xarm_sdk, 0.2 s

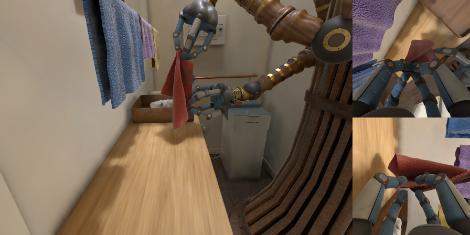R 490 -55 988, 95 29 -10, 28 -66 70, 36, tips 0 -28 179, 28 0 179, 0 28 178, -28 0 178. L 515 -29 1179, 42 21 -88, -2 -97 -24, 5, tips 0 13 176, 12 4 175, 1 -12 175, -10 -1 174. Base. Camera 534 632 1202, 3 -93 -36, -100 -2 -3
right.set_servo_cartesian([490.0, -55.0, 987.8, 98.1, -44.8, 101.5])
right.set_gripper_position(157)
right.move_thumb(0.0, -27.5, 178.6)
right.move_index(27.7, -0.1, 178.5)
right.move_middle(0.0, 28.1, 178.4)
right.move_ring(-28.1, -0.1, 178.3)
left.set_servo_cartesian([515.1, -28.6, 1178.7, -165.0, -24.1, -7.3])
left.set_gripper_position(23)
left.move_thumb(0.0, 12.7, 175.7)
left.move_index(11.9, 3.8, 175.0)
left.move_middle(0.6, -12.3, 175.5)
left.move_ring(-9.8, -0.5, 174.2)
base.move(0.0, 0.0, 0.0)

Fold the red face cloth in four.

right.set_servo_cartesian([499.6, -52.8, 987.2, 97.4, -44.7, 101.7])
right.set_gripper_position(147)
right.move_thumb(0.0, -28.5, 178.6)
right.move_index(28.7, -0.1, 178.5)
right.move_middle(0.0, 29.1, 178.4)
right.move_ring(-29.1, -0.2, 178.3)
left.set_servo_cartesian([514.8, -29.5, 1178.9, -164.9, -24.2, -7.3])
left.set_gripper_position(0)
left.move_thumb(0.0, 6.1, 171.8)
left.move_index(2.1, 0.4, 169.4)
left.move_middle(0.1, -1.6, 169.8)
left.move_ring(-1.9, -0.1, 169.3)
base.move(-0.1, 0.0, 0.0)
